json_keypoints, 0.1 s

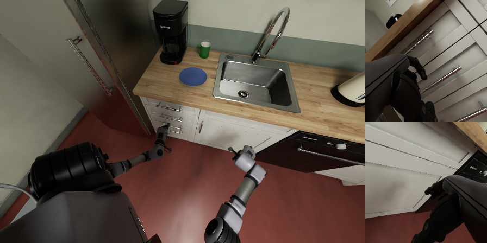R 635 6 722, 7 7 -99, 100 -2 7, 96, tips 15 -12 123, 26 105 124, 5 106 125, -16 106 122, -40 102 103. L 357 461 674, 50 48 -72, -52 -50 -69, 28, tips 15 -17 109, 24 -76 110, 5 -43 74, -11 -40 66, -27 -38 59. Base. Camera 200 54 1519, 30 40 -86, 80 -60 0
{"right": {"points": [626.0, -2.8, 841.1, 577.0, 6.9, 717.6, 692.7, 4.6, 726.0], "thumb": [15.0, -12.0, 123.1], "index": [25.9, 105.4, 124.4], "middle": [5.0, 106.3, 125.3], "ring": [-16.1, 106.2, 121.7], "little": [-39.7, 102.0, 103.2]}, "left": {"points": [296.2, 403.7, 760.1, 344.1, 448.9, 656.9, 369.1, 472.8, 690.2], "thumb": [15.2, -16.8, 108.6], "index": [23.6, -76.3, 110.1], "middle": [5.0, -43.5, 74.3], "ring": [-11.3, -39.9, 65.7], "little": [-27.1, -37.8, 59.3]}, "base": [0.0, 0.0, 0.000]}

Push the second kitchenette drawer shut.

{"done": true}
